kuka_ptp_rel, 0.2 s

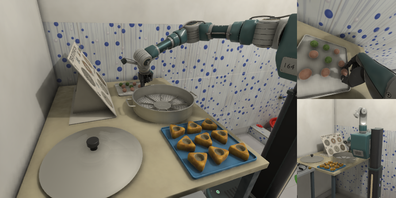R joints 86 66 -108 78 -114 95 -45, 475 -529 825, 0 0 -100, -50 -87 0, 12, tips 15 28 125, 15 67 125, 6 44 75, -10 40 66, -21 39 59. Torso joints 652. Base. Camera 787 320 1194, -34 -83 -45, -93 37 3

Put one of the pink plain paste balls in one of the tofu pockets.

PTP_REL {A1 -0.33, A2 -0.21, A3 -0.03, A4 -0.26, A5 0.02, A6 -0.31, A7 0.13}
GRIP(7.2)
SET_thumb({thumb_x 0.1, thumb_y -0.2, thumb_z -0.5})
SET_index({index_x 0.1, index_y -0.6, index_z 0.1})
